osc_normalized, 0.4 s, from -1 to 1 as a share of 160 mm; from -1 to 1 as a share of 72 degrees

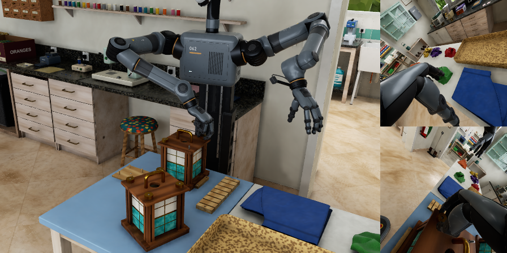R 384 76 202, -1 -3 -100, 19 98 -3, 19, tips 16 29 123, 25 66 125, 6 63 123, -14 43 57. L 453 473 340, -1 0 -100, -71 -70 1, 96, tips 17 13 122, 29 -106 123, 6 -107 125, -18 -107 121. Base. Camera 1788 486 824, -88 -30 -37, -33 94 3

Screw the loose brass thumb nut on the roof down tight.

[0.003, 0.000, -0.001, -0.004, 0.000, -0.599, 0.90, -0.001, 0.019, -0.008, -0.006, -0.010, -0.007, 0.000, -0.017, -0.006, 0.000, 0.000, 0.000, 0.000, 0.000, 0.000, 0.000, 0.000, 0.000, -1.00, 0.000, 0.000, 0.000, 0.000, 0.000, 0.000, 0.000, 0.000, 0.000, 0.000, 0.000, 0.000, 0.000, 0.000, 0.000]
